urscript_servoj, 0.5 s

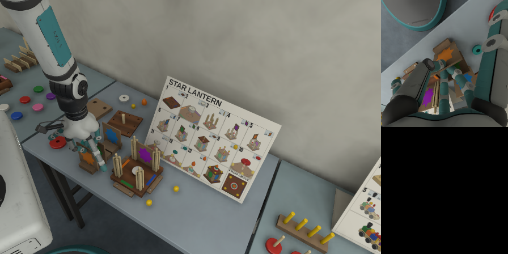R joints -41 28 138 1 13 14, 313 220 106, 0 0 -100, 90 43 0, 4, tips 0 -9 147, 109 -36 132, 7 8 147, -7 9 147, -109 -35 133. Torso joints 784. Base. Camera 214 -346 755, 50 51 -70, 79 -59 13
servoj([-0.7104, 0.4969, 2.4140, 0.0184, 0.2257, 0.2524])
rq_move(248)
set_thumb([0.000, -0.009, 0.147])
set_index([0.109, -0.036, 0.132])
set_middle([0.007, 0.008, 0.147])
set_ring([-0.007, 0.009, 0.147])
set_little([-0.109, -0.035, 0.133])
set_torso([0.784])
set_base([0.000, 0.000, 0.0000])

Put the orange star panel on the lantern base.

servoj([-0.6792, 0.3465, 2.4478, 0.0074, 0.3467, 0.1256])
rq_move(255)
set_thumb([0.000, -0.006, 0.145])
set_index([0.108, -0.036, 0.133])
set_middle([0.004, 0.006, 0.146])
set_ring([-0.005, 0.007, 0.146])
set_little([-0.109, -0.036, 0.133])
